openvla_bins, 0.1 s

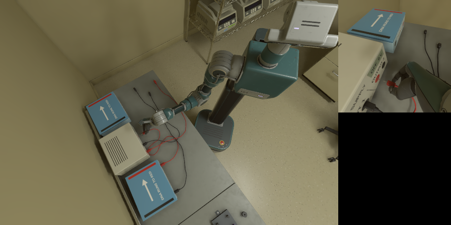R -158 126 1071, -22 79 57, -48 -60 64, 2, tips 15 34 125, 16 59 125, 7 44 65, -10 42 57, -22 41 52. Base. Camera 1077, -5 -38 -92

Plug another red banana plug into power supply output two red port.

124 129 127 128 126 123 0 128 128 128 128 128 128 128 128 128 128 128 128 128 128 128 128 128 128
